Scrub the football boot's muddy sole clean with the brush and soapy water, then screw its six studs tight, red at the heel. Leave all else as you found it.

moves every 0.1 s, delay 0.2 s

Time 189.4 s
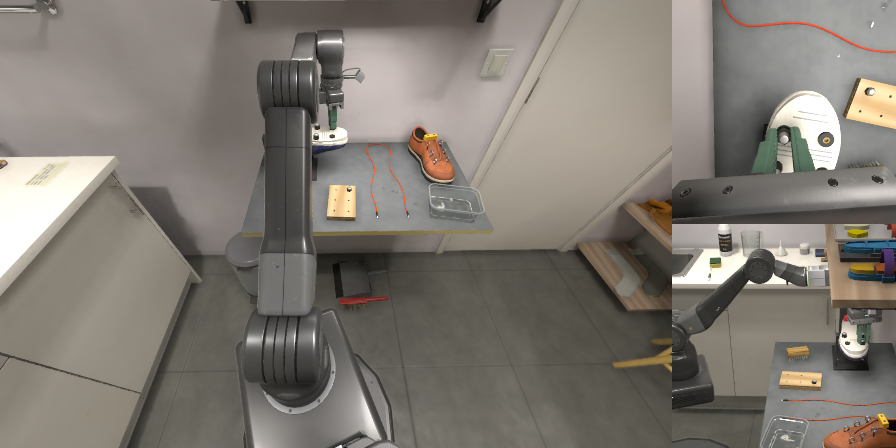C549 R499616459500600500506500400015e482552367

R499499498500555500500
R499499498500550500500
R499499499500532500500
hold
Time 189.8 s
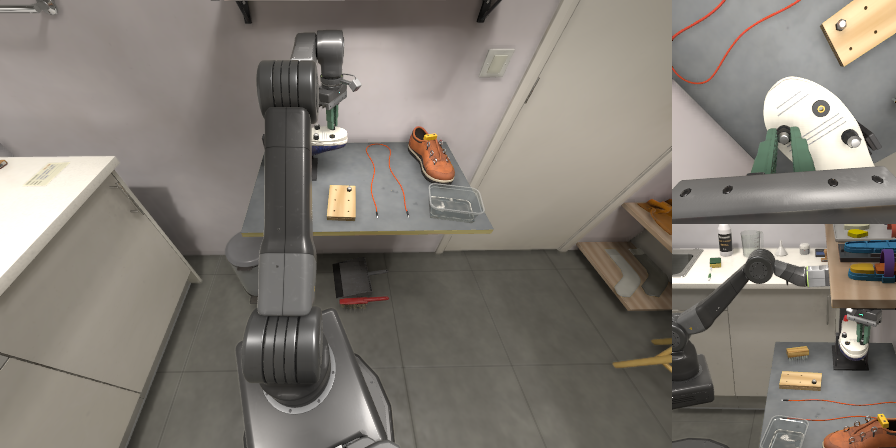C549 R499617458500600500432500427015e482552367

hold
hold
R499499498500500500510
hold
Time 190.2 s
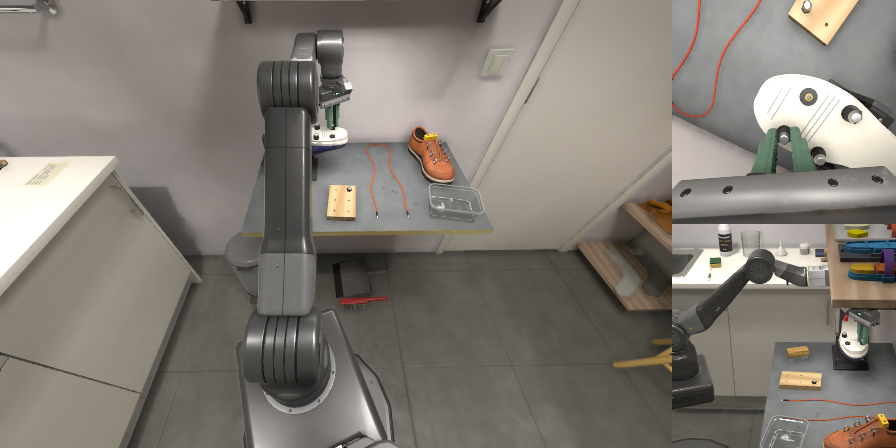C549 R499617459500600500420500441015e482552367

hold
hold
R500499499500488500500
R500499499500467500500
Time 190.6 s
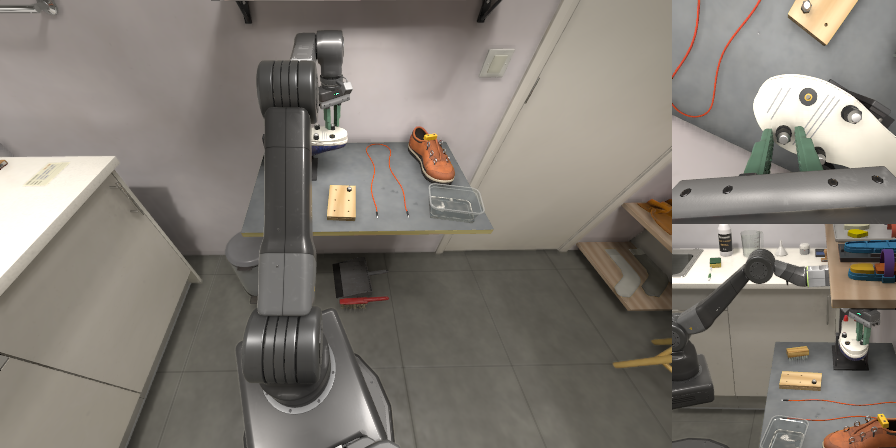C549 R499617458500600500419500441025e482552367

R500499499500451500500
R499498499500446500500
R499498499500446500500
R499499498500446500500
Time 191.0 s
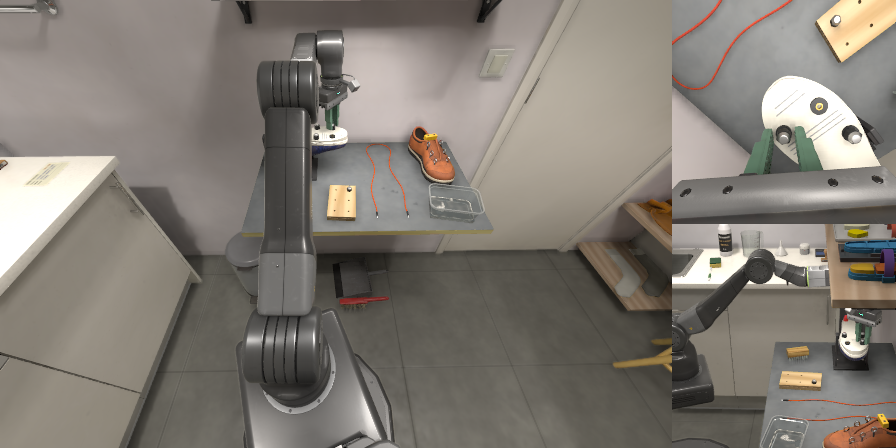C549 R499617459500600500460500408025e482552367

R500499498500446500500
R500499499500446500500
R500499499500446500500
R499499499500446500500
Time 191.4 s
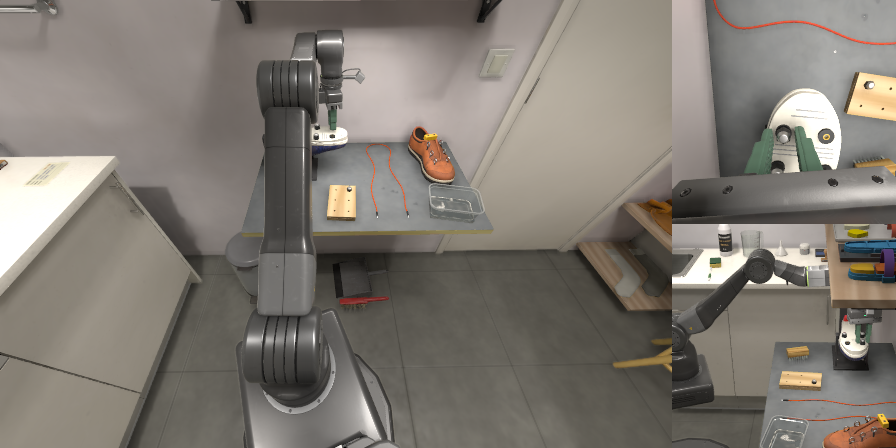C549 R499616458500600500538500407025e482552367

R499499498500446500500
R499499498500445500500
R499499499500445500500
R500499499500446500500
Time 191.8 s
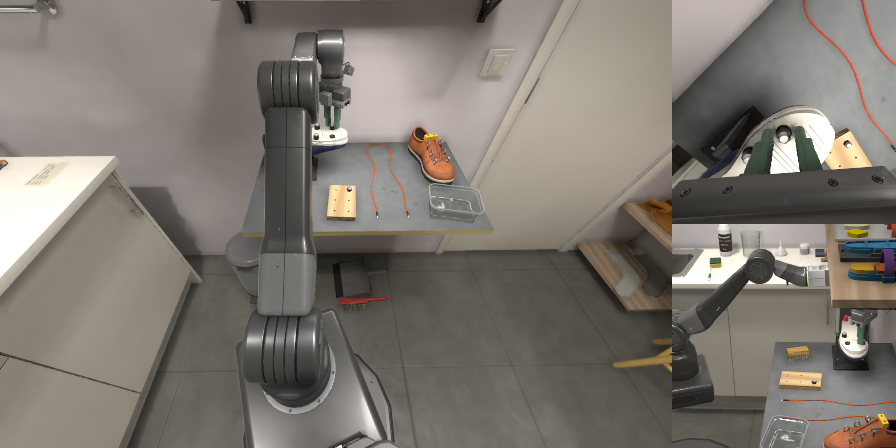C549 R499617458500600500593500463025e482552367

R500499498500446500500
R500499498500446500500
R499499499500446500500
R499499499500446500500
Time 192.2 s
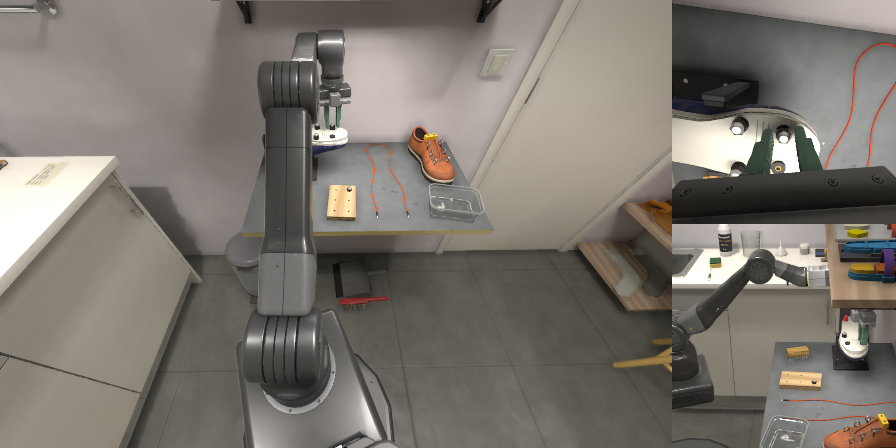C549 R499616458500600500591501542025e482552367

R499499499500446500500
R499498498501446500500
R499499498501446500500
R500498498500445500500
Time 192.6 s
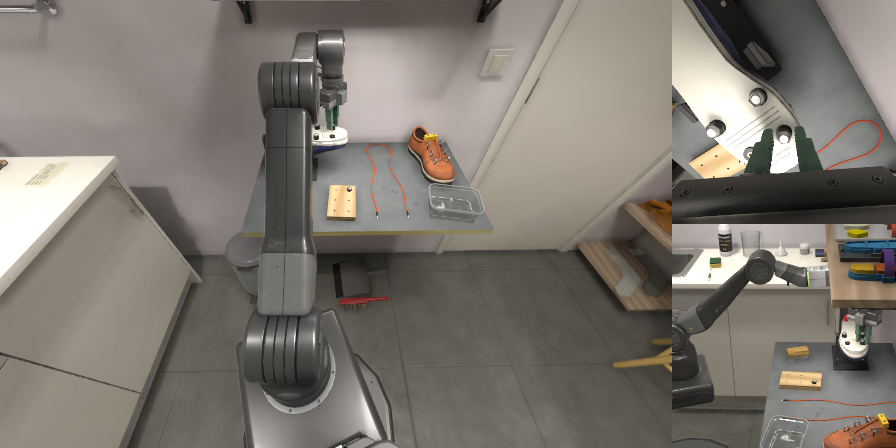C549 R499617459500600499533501594025e482552367

R500499499500445499500
R500499499500446500500
R499499499500446500500
R500499499500446500500
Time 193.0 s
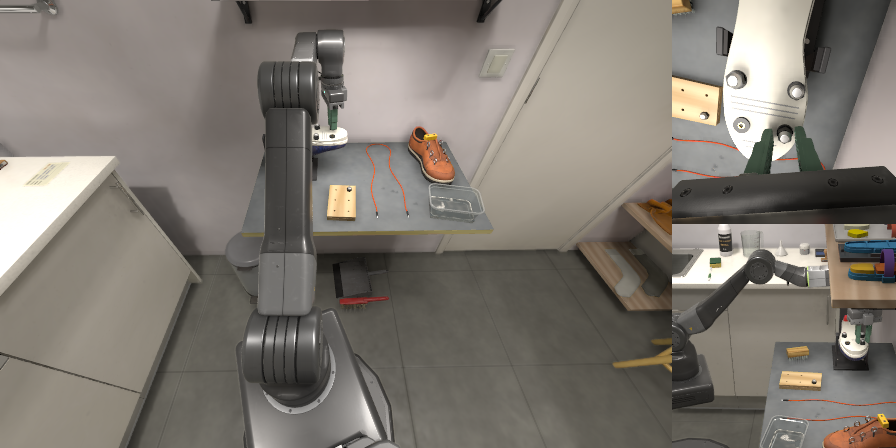C549 R499616458500600500454500589025e482552368

R499499499501458500500
R499499498501479500500
hold
hold
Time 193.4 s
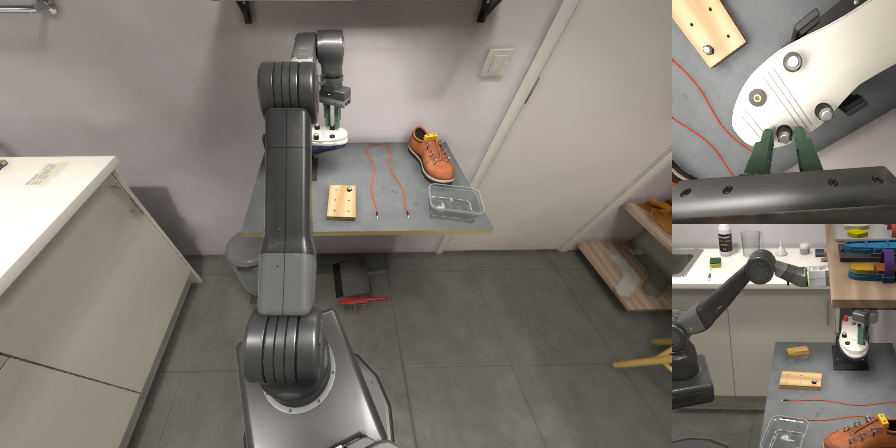C549 R499616459500600500409500541025e482552367

R500499499500501500475
hold
R499499499500500500500
R499499499
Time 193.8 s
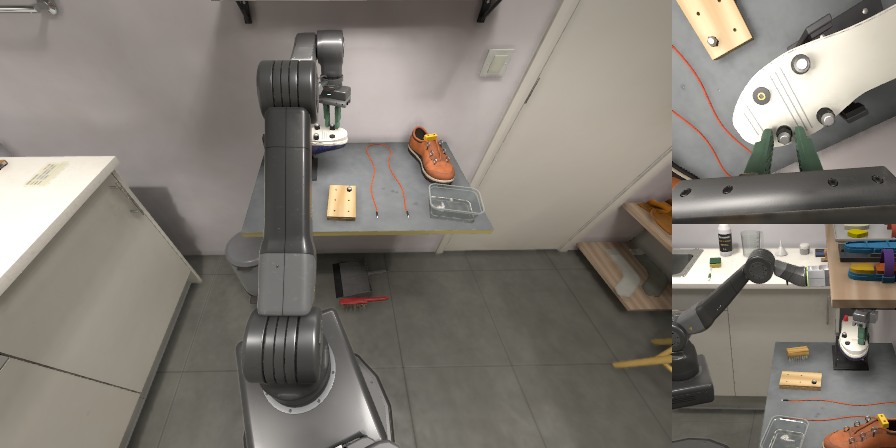C549 R499616458500600500408500540025e482552367

hold
hold
R500499499500512500500
R500499499500533500500
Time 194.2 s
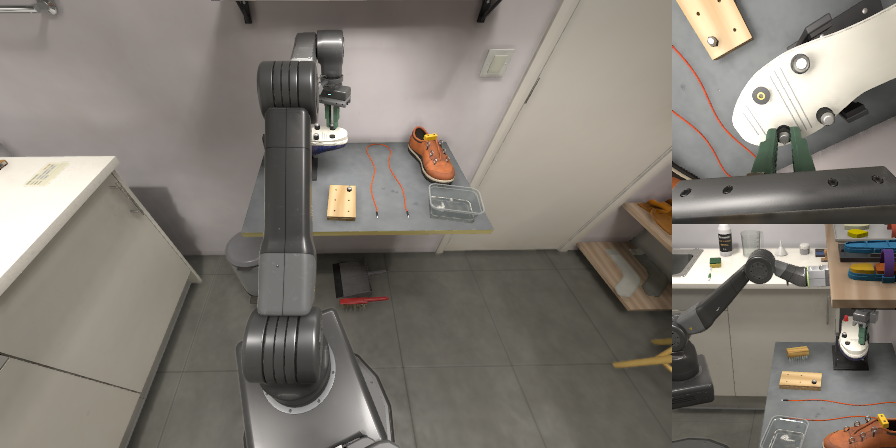C549 R499616459500600500408500540015e482552367

R500499498500549500500
R500499498500554500500
R500499498500554500500
R500499498500554500500
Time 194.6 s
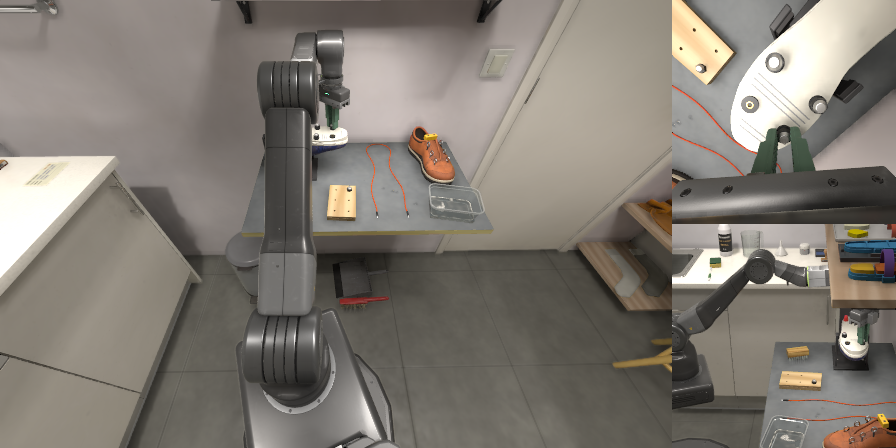C549 R499616459500600500441500580015e482552367

R500499498500554500500
R500499498500554500500
R500499498500554500500
R500499498500555500500
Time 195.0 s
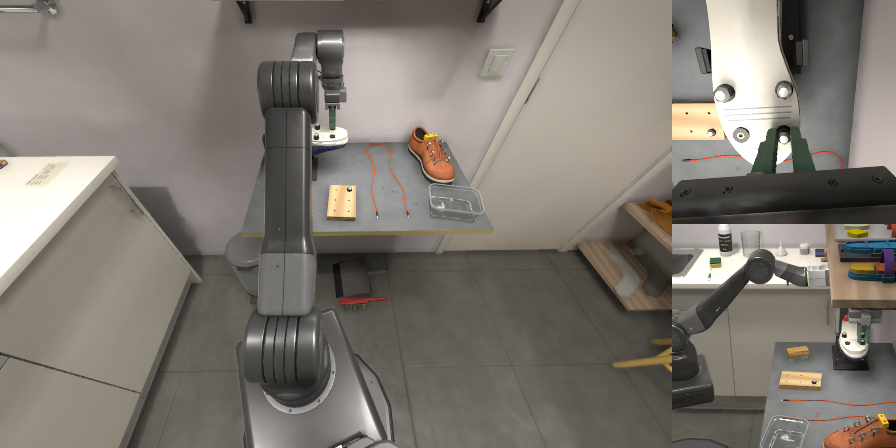C549 R499616458500600500516500599015e482552367

R500499498500555500500
R500499498500554500500
R500499498500554500500
R500499498500554500500
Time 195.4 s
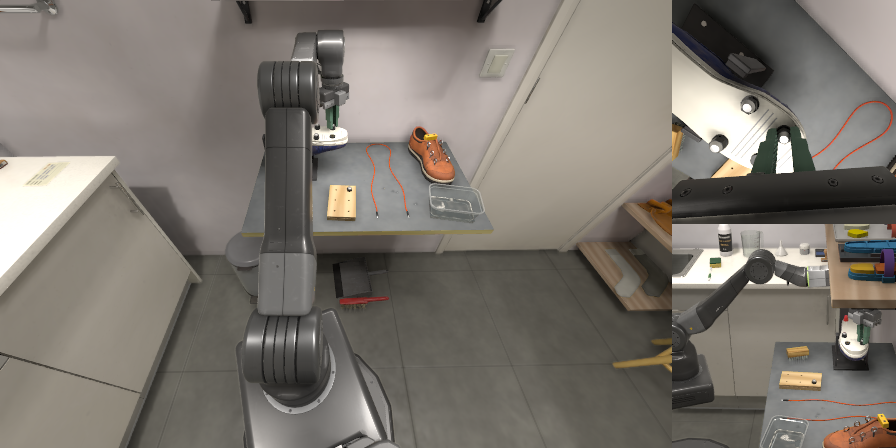C549 R499617459500600500583500556015e482552367

R499499498500554500500
R499499498500554500500
R499499498500555500500
R499499498500555500500
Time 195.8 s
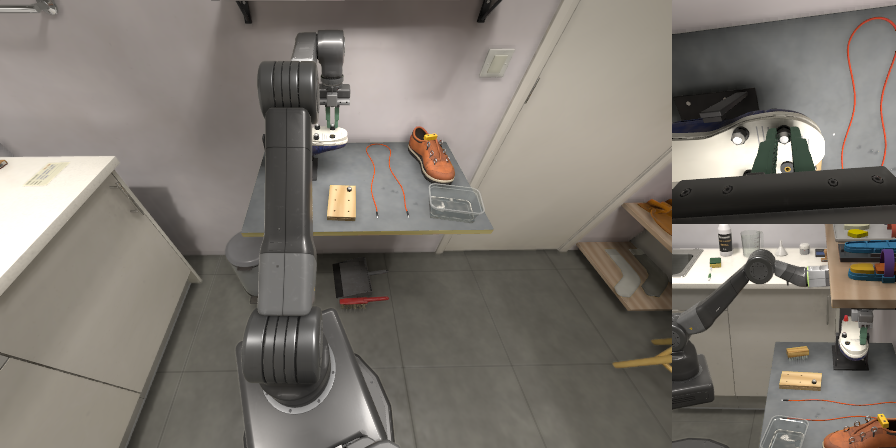C549 R499617459500600500598500480015e482552367

R499499498500554500500
R499499498500554500500
R499499498500554500500
R499499498500554500500
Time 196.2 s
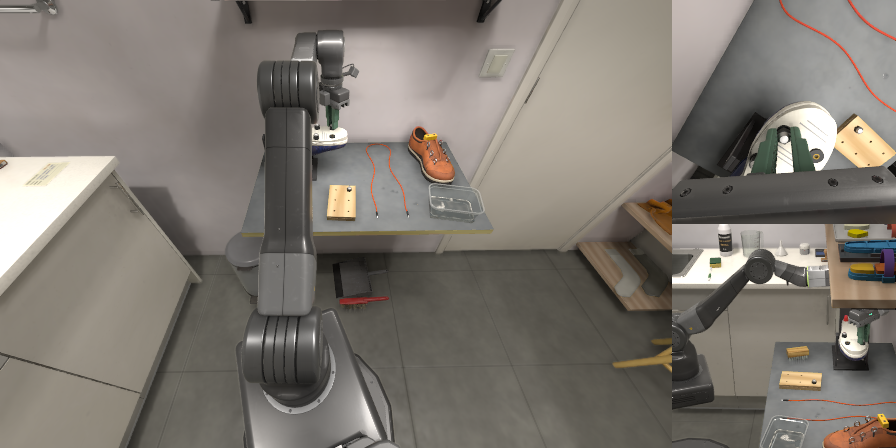C549 R499617459500600500553500415015e482552367

R499499498500554500500
R499499498500554500500
R499499498500554500500
R499499498500554500500
